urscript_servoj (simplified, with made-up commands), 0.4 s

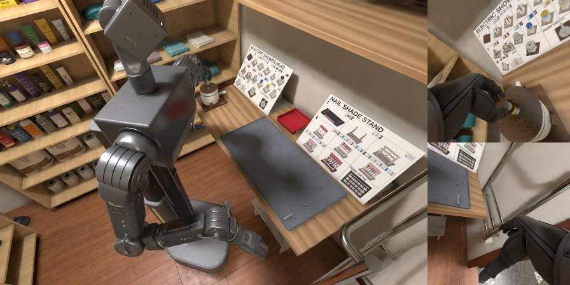R joints -17 18 -9 131 3 -75 19, 380 -199 138, 0 0 -100, 100 0 0, 81, tips 13 -10 103, 18 89 104, 3 90 105, -11 90 102, -24 88 86. L joints -51 16 85 88 61 -59 -15, -46 692 178, -1 0 -100, -46 -89 0, 20, tips 12 -23 104, 20 -56 106, 5 -56 106, -8 -34 55, -18 -34 48. Torso joints 930. Base. Camera 399 -407 925, -26 60 -75, 96 27 -11
right: servoj([-0.2905, 0.3133, -0.1594, 2.2782, 0.0545, -1.3059, 0.3320])
right: rq_move(0)
right: set_thumb([0.013, -0.010, 0.103])
right: set_index([0.018, 0.089, 0.104])
right: set_middle([0.003, 0.090, 0.105])
right: set_ring([-0.011, 0.090, 0.102])
right: set_little([-0.024, 0.088, 0.086])
left: servoj([-0.8842, 0.2815, 1.4845, 1.5400, 1.0638, -1.0348, -0.2675])
left: rq_move(192)
left: set_thumb([0.012, -0.023, 0.104])
left: set_index([0.020, -0.056, 0.106])
left: set_middle([0.005, -0.056, 0.106])
left: set_ring([-0.008, -0.034, 0.055])
left: set_little([-0.018, -0.034, 0.048])
set_torso([0.930])
set_base([0.000, 0.000, 0.0000])

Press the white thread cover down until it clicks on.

left: servoj([-0.8774, 0.2820, 1.4782, 1.5290, 1.0617, -1.0259, -0.2750])
left: rq_move(189)
left: set_index([0.020, -0.055, 0.105])
left: set_middle([0.005, -0.056, 0.105])
left: set_little([-0.018, -0.033, 0.049])
set_base([0.000, 0.000, 0.0002])
